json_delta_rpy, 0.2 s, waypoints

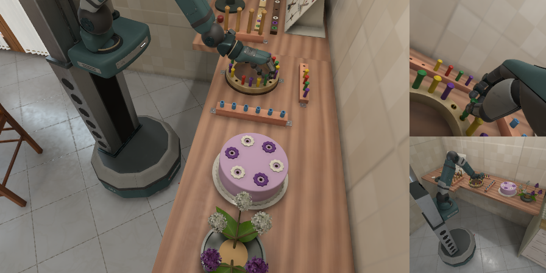R 676 129 946, 42 21 -88, 91 -3 42, 6, tips 15 37 124, 21 59 125, 4 57 125. Base. Camera 804 -607 1537, -27 53 -80, 89 45 0

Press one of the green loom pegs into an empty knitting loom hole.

{"arm": {"position": {"x": 0.0, "y": 0.0, "z": -6.0}, "rotation": {"roll": -0.1, "pitch": -0.1, "yaw": 0.1}, "grip": 0.00, "thumb": {"thumb_x": 0.5, "thumb_y": 18.0, "thumb_z": -6.5}, "index": {"index_x": -1.0, "index_y": -12.0, "index_z": -4.0}, "middle": {"middle_x": 1.0, "middle_y": -6.0, "middle_z": -2.5}}, "base": {"forward": 0.1, "left": 0.0, "turn_left": 0.0}}
